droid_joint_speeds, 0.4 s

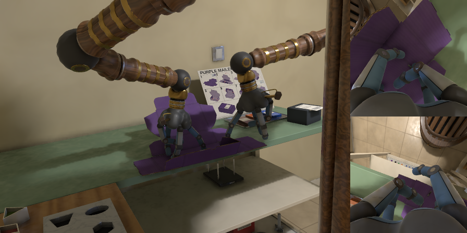R joints 41 70 -111 117 68 -96 19, 485 -156 924, -12 -23 -97, 46 85 -26, 88, tips 0 34 122, 27 0 179, 4 142 159, -27 0 179. L joints 38 73 -113 102 63 -83 -22, 613 178 878, 2 21 -98, 6 98 21, 85, tips 0 -35 122, 28 0 179, -1 -139 161, -28 0 179. Torso joints 464. Base. Camera -370 563 1299, 89 -38 -25, -41 -91 -9

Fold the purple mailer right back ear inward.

[0.36, 0.18, -0.16, 0.10, -0.09, 0.21, -0.54, 0.56, 0.000, 0.000, 0.000, 0.000, 0.000, 0.000, -0.008, -0.002, 0.003, 0.000, 0.000, 0.000, 0.00, 0.00, 0.00, 0.00, 0.00, 0.00, 0.00, 0.64, 0.000, 0.000, 0.000, 0.000, 0.000, 0.000, 0.007, -0.006, -0.001, 0.000, 0.000, 0.000, 0.000, 0.000, 0.000, 0.000]
